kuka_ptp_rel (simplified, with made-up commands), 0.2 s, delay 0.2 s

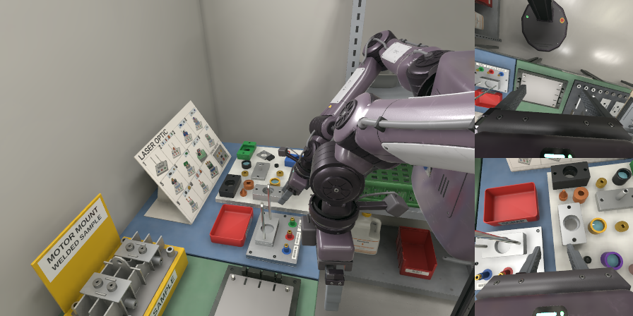R joints 63 85 -107 122 -22 -40 -66, 402 -348 58, 49 -9 -87, -19 -98 0, 52. L joints 150 34 -129 139 -54 31 -172, 322 130 303, 0 0 -100, 0 100 0, 110. Torso joints 830. Base. Camera 387 491 782, 15 -82 -56, -99 -12 -9

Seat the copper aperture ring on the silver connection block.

R: PTP_REL {A1 3.74, A2 -4.67, A3 0.54, A4 -8.00, A5 -6.63, A6 2.02, A7 9.10}
L: PTP_REL {A1 0.23, A2 0.11, A3 0.12, A4 0.09, A5 -0.08, A6 0.23, A7 0.05}
SET_torso({t1 -1.1})
